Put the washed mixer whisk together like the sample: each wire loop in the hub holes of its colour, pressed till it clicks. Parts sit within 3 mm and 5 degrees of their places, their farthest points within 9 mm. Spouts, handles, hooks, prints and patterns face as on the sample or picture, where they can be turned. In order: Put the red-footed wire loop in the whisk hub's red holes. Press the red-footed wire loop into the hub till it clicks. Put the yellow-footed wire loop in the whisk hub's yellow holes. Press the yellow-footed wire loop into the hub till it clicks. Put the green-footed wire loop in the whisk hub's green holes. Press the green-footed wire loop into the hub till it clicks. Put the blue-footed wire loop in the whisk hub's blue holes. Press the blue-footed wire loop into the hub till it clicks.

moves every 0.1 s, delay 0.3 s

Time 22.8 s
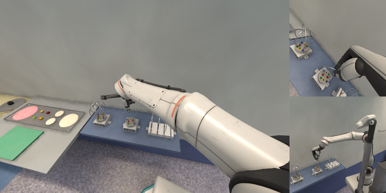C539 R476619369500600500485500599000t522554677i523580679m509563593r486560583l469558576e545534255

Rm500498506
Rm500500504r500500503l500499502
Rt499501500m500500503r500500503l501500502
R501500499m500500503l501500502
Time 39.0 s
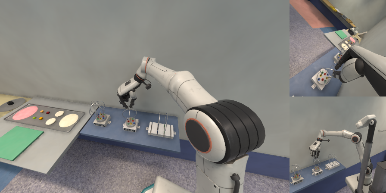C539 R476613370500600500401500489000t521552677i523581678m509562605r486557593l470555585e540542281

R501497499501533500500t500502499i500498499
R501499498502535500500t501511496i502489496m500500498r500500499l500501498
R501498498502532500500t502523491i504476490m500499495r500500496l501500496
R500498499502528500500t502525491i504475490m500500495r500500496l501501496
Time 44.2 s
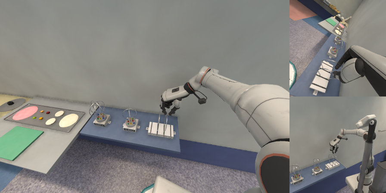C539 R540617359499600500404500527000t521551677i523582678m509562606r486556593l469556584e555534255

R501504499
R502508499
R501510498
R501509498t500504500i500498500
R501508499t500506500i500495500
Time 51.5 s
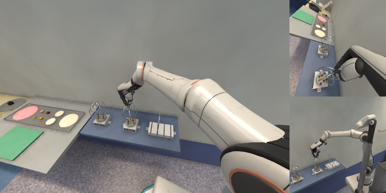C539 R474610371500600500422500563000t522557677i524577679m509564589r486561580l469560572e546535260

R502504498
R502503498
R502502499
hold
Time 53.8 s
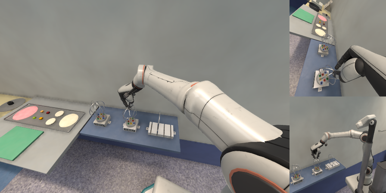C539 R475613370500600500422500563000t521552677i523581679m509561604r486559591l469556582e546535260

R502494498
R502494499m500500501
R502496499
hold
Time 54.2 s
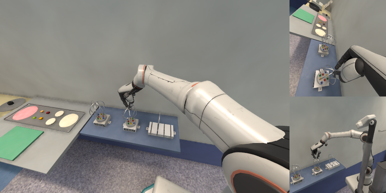C539 R476612370500600500422500563000t521552677i523581679m509562605r486557593l470556584e546535259

hold
hold
R502494499500508500500t500506500i501494500
R503491499500516500500
R502493498500521500500t500507499i501493499
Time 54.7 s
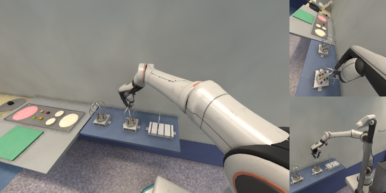C539 R476612370500600500422500563000t521552677i523581679m509562606r486557593l470556584e546534259

R501497499500524500500t500506498i501493498m500500499
R500499499501525499500t501516494i502483494m500500496r500501497l500500497
R500498499501525499500t501510497i502489497m500499495r500500496l501501496
R500499499501527499500t501503499i501496499m500500495r500500496
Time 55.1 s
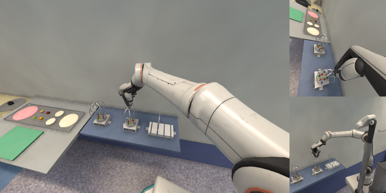C539 R476609369500600499440501580000t521557677i524576679m509562606r486557593l470556584e547534254

R501499499501528499500i501497499m500500495r500500496l501501496
R500499500501528499500t500503499m500500496r499500496
R500499500501531499500m500501497r499501497l500500497
R501499500500537499500l500500499
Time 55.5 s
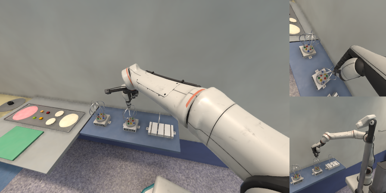C539 R476609369499600499477500597000t521557677i524574679m509561600r486557589l470557581e546534253

R501499500500542498500
R500501500500535498500r500501500
R500503499500523498500m500500501
R501504499500512499500
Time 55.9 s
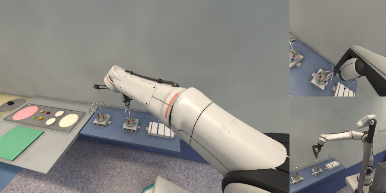C539 R477609370499600500528500596000t521557677i524575679m509562596r486558586l470557577e539535260

R501505499
R501505499
R501506499
R501507499t501509497i501491497r500500501l501500501
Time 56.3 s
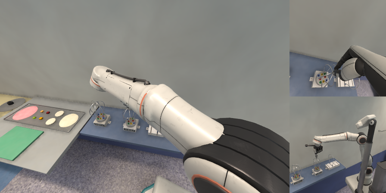C539 R477610370499600501556500583000t521557677i524575679m509562597r486558586l470557578e534537264

R501509499t503522491i504477490r500501500l501500500
R501511499t503524490i504475489m500500498r500501498l500500499
R501513499t502519493i502481492
R501514500t501514495i498488495
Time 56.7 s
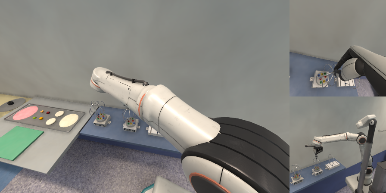C539 R476612370499600501556500583000t521558676i524575679m509562597r486558586l470557578e533537264

Rt501509498i498492497m500500501r500500501l501500501
Rt502506499i499495498m500500503r500499502
Rm500500504r500499503l501499503
R503512499
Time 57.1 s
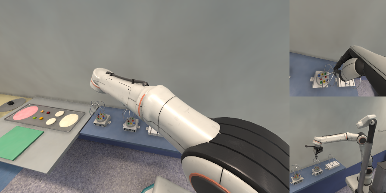C539 R476612370499600502555499583000t520559676i525573678m509562595r486559584l469557577e533538265

R503506499t502503499i500497499m500499503r500500503l500500502
R503497499t502496500i499504500m500499505r500500503l500500502
R503482499499499499500t502492500i499508500m500500506r500498504l500500502
R504468498500497500500i499507500m500500503r500499504l500500502
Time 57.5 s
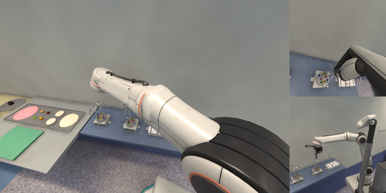C539 R476612370499600501555500583000t520559676i524574678m509562599r486558588l470556580e533538265

R510470497500491500500m500500502l500500502
R516482496500484500500r500500502
R519492496500481500500l501499502
R519498496500481500500
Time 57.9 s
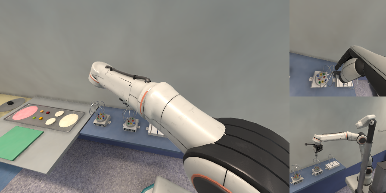C539 R477603369500600500552500585000t522551676i523581678m509562605r486557592l469556582e536536262

R519502496500482500500
R519502496500482501500
R519502496500482501500
R519502496500482501500
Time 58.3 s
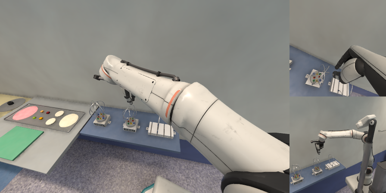C539 R485600368501600500526500597000t522551676i523582678m509562606r486557594l470555584e546534253

R519502496500482501500
R519502496501482501500
R519502496501482500500
R519502496500482500500
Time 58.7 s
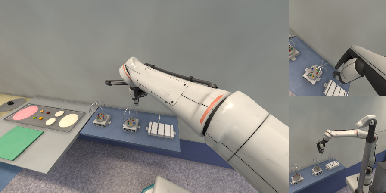C539 R493601367500600499498501600000t522551676i523582678m509562606r486557594l470555584e552533245

R519502496499481501500
R519502497500481501500
R519502496500482500500
R519502496499482500500
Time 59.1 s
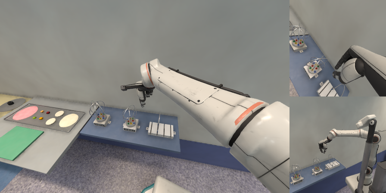C539 R501603366501600500470500595000t522551676i523582678m509562606r486557594l470555584e554533240

R519502496499482501500
R519503496500481501500
R519503496500481500500
R518502496499482500500
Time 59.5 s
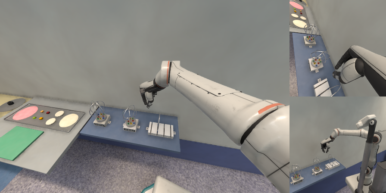C539 R509604365500600500444500583000t522551676i523582678m509562606r486557594l470555584e553533239

R518502496499482500500
R519503496499481500500
R519503496499481500500
R519505497499482499500
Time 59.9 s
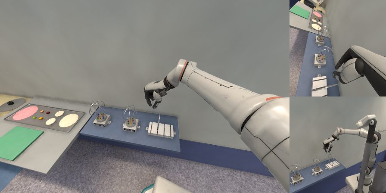C539 R516605363500600501423499564000t522551676i523582678m509562606r486557594l470555584e552533244

R518510497499482499500
R516515496498484500500
R511518497498489500500
R506517498499495499500
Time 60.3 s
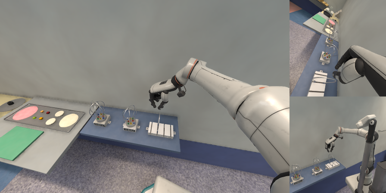C539 R524607362500600502408499540000t522551676i523582678m509562606r486557594l470555584e553533251

R502511498499498499500
hold
hold
hold
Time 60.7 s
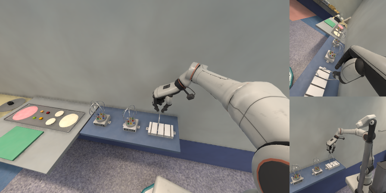C539 R528614361500600500404500527000t522551676i523582678m509562606r486557594l470555584e553534256

hold
R501503498
R501508498
R501510498
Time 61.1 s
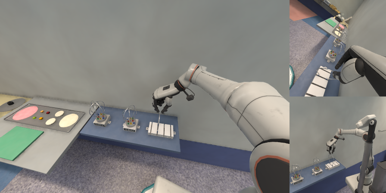C539 R528614361500600500404500526000t522551676i523582678m509562606r486557594l470555584e553534256

R501510498t499502500i500497500
R501509498t499504500i500495500
R501507499i501495500
R501503499t500504500i501494500
